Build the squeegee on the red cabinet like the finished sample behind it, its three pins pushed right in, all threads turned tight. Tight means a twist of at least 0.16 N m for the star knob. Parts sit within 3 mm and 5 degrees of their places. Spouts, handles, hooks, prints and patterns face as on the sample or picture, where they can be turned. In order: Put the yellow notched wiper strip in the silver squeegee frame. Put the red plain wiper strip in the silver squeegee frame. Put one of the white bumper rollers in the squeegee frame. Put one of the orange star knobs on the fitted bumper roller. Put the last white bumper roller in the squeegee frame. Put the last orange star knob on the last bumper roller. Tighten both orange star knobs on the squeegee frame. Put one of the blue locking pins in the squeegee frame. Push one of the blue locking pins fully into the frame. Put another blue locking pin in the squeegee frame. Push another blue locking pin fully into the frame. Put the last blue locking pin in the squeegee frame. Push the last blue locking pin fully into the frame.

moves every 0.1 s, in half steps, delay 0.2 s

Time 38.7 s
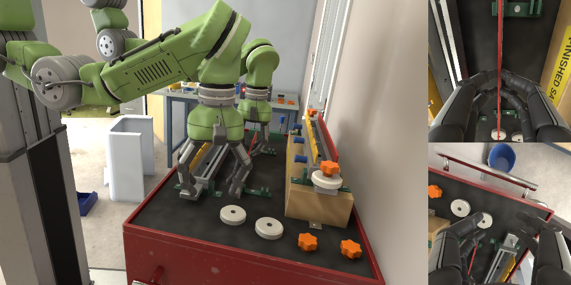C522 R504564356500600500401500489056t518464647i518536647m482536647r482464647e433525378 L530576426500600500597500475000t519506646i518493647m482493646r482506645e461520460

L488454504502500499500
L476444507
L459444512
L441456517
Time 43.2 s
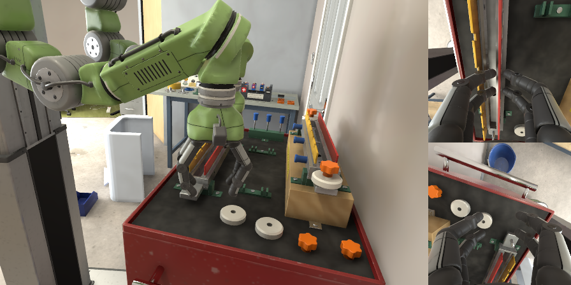C522 R504564356500600500401500490056t518464647i518536647m482536647r482464647e433525378 L510571429494600502597506475012t519514646i518486646m482486646r482515646e447522465

R511512512500490500500e508502501 L502476513499496498500
R518522519500484500500e514504502 L505466528499490498500
R526532526500480500500e518508504 L512460551500482500500
R532538531499476498500 L518460570500474500500
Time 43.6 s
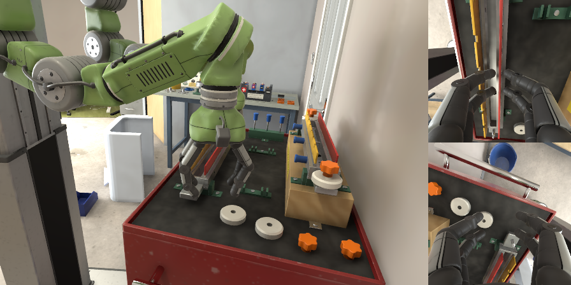C522 R505565357500600500401500486056t518464647i518536647m482536647r482464647e434525378 L511568430495600502597506475013t519514646i518485646m482486646r482514647e447521465

R535538532499474498500 L524466586499466498500t500507500i500494500m500494500r500506500
R532534531500476500500 L526476595499464498500t500509500i500492500m500491500r500509500
R525526524502480499500 L527484596502464499500r500508500
R514518517500486497500 L526492595502466499500
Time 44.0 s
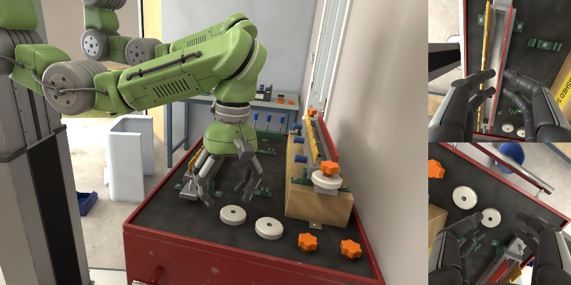C522 R511573362500600500405500470056t518464647i518536647m482536647r482464647e438527379 L514561443495600500600505493015t519515646i518484646m482485646r482515647e447517470

R506510508 L524496591502466499500
L524498591502466499500e514488530
R498498501500500500500 L525496590502468499500e518486529
L526498592502468499500e523492528
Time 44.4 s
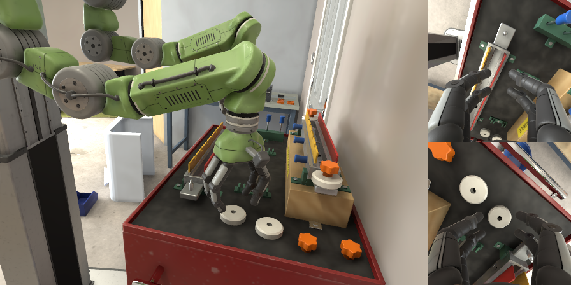C522 R516577366500600500408500460056t518464647i518536647m482536647r482464647e441529380 L520559463496600499598504518029t519523646i518477646m482477646r482523647e449517477

L525498590502466499500e525500529
L525498590502466499500e525498531
L525496590503466498500e526494533
L525498590503466498500
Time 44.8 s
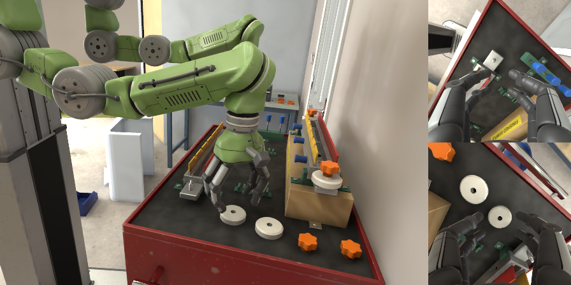C522 R516577366500600500408500460056t518464647i518536647m482536647r482464647e441529380 L526559481496600499591504540030t519523646i518477646m482477646r482523647e453515483

L525498590502466496500
L524498591500466497500
L524496591502468499500
L525496590502468499500
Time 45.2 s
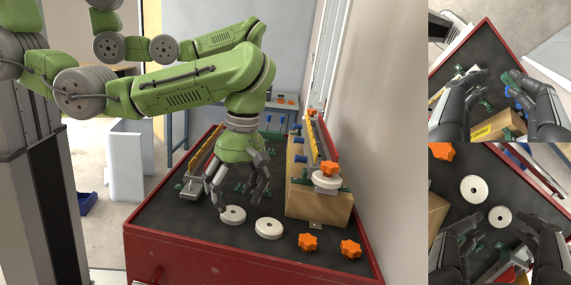C522 R516577366500600500408500460056t518464647i518536647m482536647r482464647e441529380 L532558500498600499579502561030t519523646i518477646m482477646r482523647e458514491

L527496589502466496500
L525498590502466496500
L522496585502468499500
L519496575502472499500
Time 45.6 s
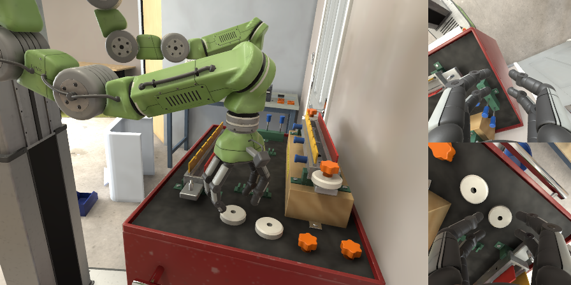C522 R516577366500600500408500460056t518464647i518536647m482536647r482464647e441529380 L538558521499600499560502580030t519523646i518477646m482477646r482523647e467512502

L515496558503478498500
L509498540502486496500
L504498519500492497500
L499498506
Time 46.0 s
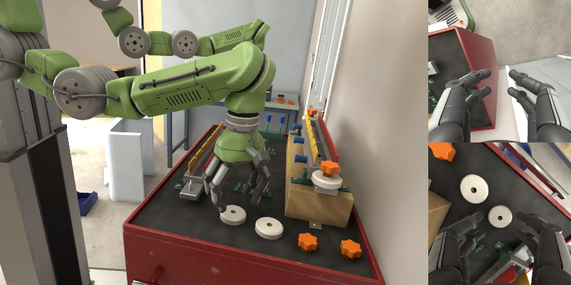C522 R516577366500600500408500460056t518464647i518536647m482536647r482464647e441529380 L542558535499600499545501589030t519523646i518477646m482477646r482523647e471509507

hold
hold
hold
hold
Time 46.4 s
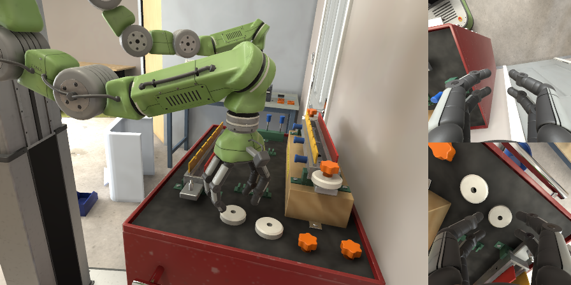C522 R516577366500600500408500460056t518464647i518536647m482536647r482464647e441529380 L543558538500600499542501591030t519523646i518477646m482477646r482523647e472509509

hold
hold
L498498497
R497500500 L497498495
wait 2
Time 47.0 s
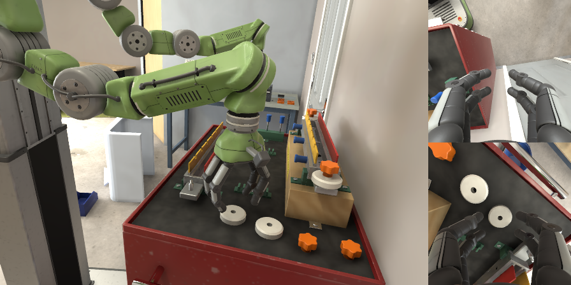C522 R516577366500600500408500460056t518464647i518536647m482536647r482464647e441529380 L543558537500600499542500591030t519523646i518477646m482477646r482523647e472509509

hold
R497508500
R496518498
R496528498
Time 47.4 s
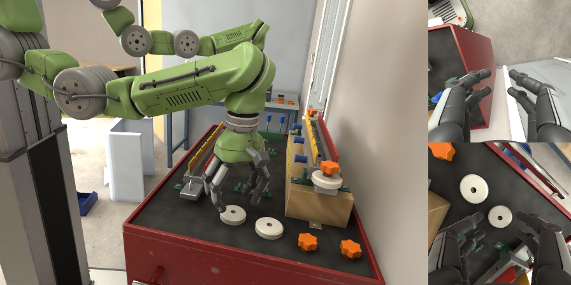C522 R516578366500600500408500460056t518464647i518536647m482536647r482464647e441530380 L543558537500600499542500591030t519523646i518477646m482477646r482523647e472509509

R498532497
R499528498
R497518500t500503500i500497500m500497500r500503500
R497508500t500509500i500491500m500491500r500509500
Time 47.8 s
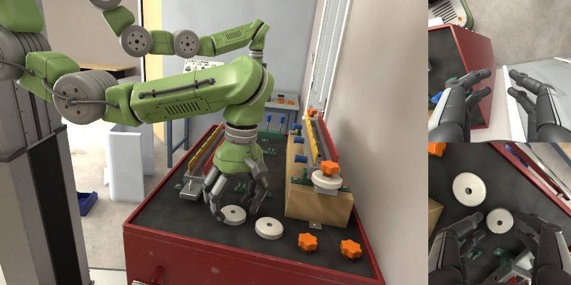C522 R516584366500600500408500460056t518464647i518536647m482536647r482464647e440532380 L543558537500600499542500591030t519523646i518477646m482477646r482523647e472509509

R497504500t500512500i500488500m500488500r500512500
R497502500t500512500i500488500m500488500r500512500
Rt500508498i500488497m500488497r500511497
R497502500t500520492i500472489m500472489r500526489
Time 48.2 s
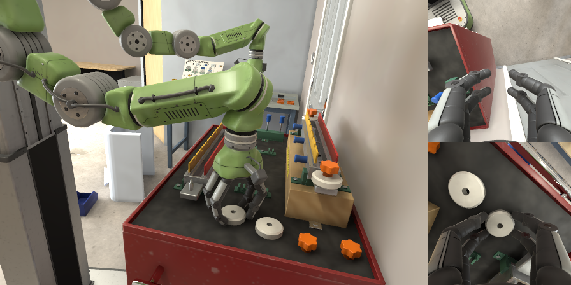C522 R516586366500600500408500460039t518473647i518528647m482528647r482473647e440533380 L543558537500600499542500591030t519523646i518477646m482477646r482523647e472509509

Rt500531485i500458477m500457477r500541478
R499500498t500525489i500465484m500465484r500534485
Rt499522491i500469487m500468487r500530488
Rr500530487
